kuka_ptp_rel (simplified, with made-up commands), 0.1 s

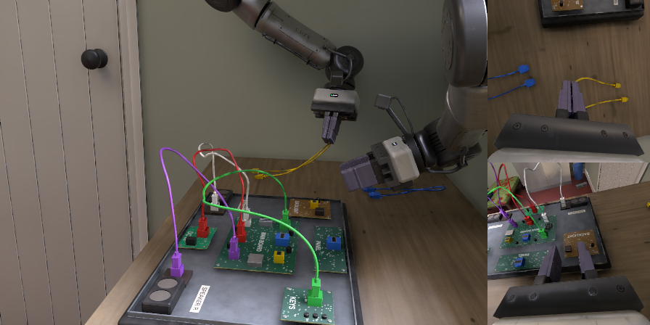R joints -4 12 -32 73 74 -88 62, 186 -40 101, -58 71 -40, 77 63 0, 30. L joints 40 26 -86 71 -98 72 -119, 358 136 116, -49 -19 -85, -36 93 0, 1. Torso joints 614. Base. Camera -476 -478 344, 66 70 -27, 73 -68 1

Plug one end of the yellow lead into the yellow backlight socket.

R: PTP_REL {A1 -0.02, A2 0.07, A3 0.02, A4 0.00, A5 0.04, A6 -0.02, A7 -0.04}
L: PTP_REL {A1 0.67, A2 2.83, A3 0.62, A4 4.74, A5 1.18, A6 1.34, A7 2.08}
L: GRIP(0.0)
